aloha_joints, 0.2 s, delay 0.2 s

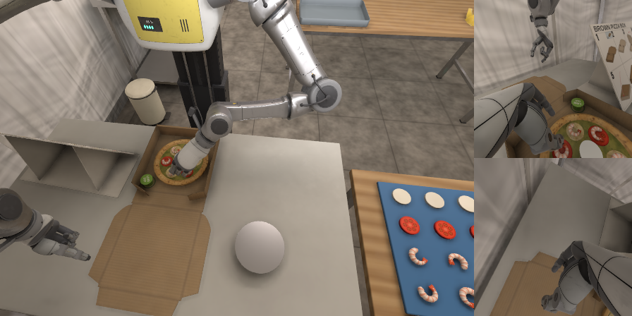R joints 91 33 -126 55 -46 52 -52, 738 -116 1001, 16 62 -77, -21 -74 -64, 31, tips 13 18 134, 17 84 136, 6 47 80, -10 44 71. L joints 17 45 -65 130 10 -49 71, 414 41 942, -14 -44 -89, -92 38 -4, 24, tips 14 -23 134, 17 -79 135, 7 -47 80, -11 -44 72. Torso joints 888. Base. Camera 787 314 1603, -54 -10 -84, -14 99 -3
[0.289, 0.794, -1.140, 2.260, 0.171, -0.857, 1.232, 0.23, 0.014, -0.023, 0.134, 0.017, -0.079, 0.135, 0.007, -0.047, 0.080, -0.011, -0.044, 0.072, 1.581, 0.568, -2.192, 0.958, -0.812, 0.908, -0.916, 0.30, 0.013, 0.018, 0.134, 0.017, 0.084, 0.136, 0.006, 0.047, 0.080, -0.010, 0.044, 0.071, 0.888, 0.000, 0.000, 0.000]

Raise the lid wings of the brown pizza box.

[0.486, 1.052, -1.300, 2.288, 0.477, -0.604, 0.960, 0.22, 0.014, -0.023, 0.134, 0.016, -0.079, 0.135, 0.007, -0.047, 0.080, -0.011, -0.043, 0.072, 1.581, 0.568, -2.192, 0.959, -0.812, 0.907, -0.916, 0.29, 0.013, 0.017, 0.134, 0.016, 0.084, 0.135, 0.007, 0.047, 0.080, -0.011, 0.044, 0.071, 0.888, 0.000, 0.000, 0.000]
